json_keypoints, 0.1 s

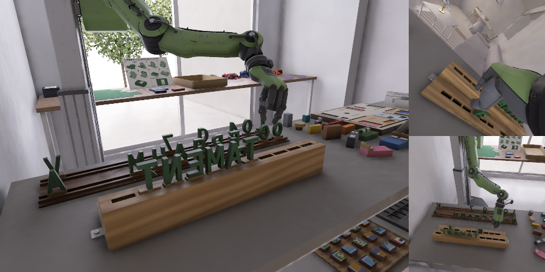R 427 -680 142, -19 -12 -97, 18 -98 9, 15, tips 15 26 124, 15 68 125, 6 44 74, -10 40 66. Base. Camera 49 -1249 321, 30 90 -32, 94 -33 -3
{"arm": {"points": [450.3, -664.7, 258.9, 424.1, -662.6, 140.5, 430.3, -696.6, 143.7], "thumb": [15.0, 26.2, 124.4], "index": [14.8, 67.6, 125.4], "middle": [6.4, 44.0, 74.0], "ring": [-10.0, 40.1, 65.9]}, "base": [0.0, 0.0, 0.000]}

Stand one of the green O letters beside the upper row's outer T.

{"arm": {"points": [465.9, -626.7, 251.3, 451.0, -622.5, 131.1, 457.1, -656.2, 134.1], "thumb": [15.1, 26.0, 124.5], "index": [14.7, 67.7, 125.4], "middle": [6.3, 44.0, 73.5], "ring": [-10.0, 40.1, 66.0]}, "base": [0.1, 0.0, 0.000]}
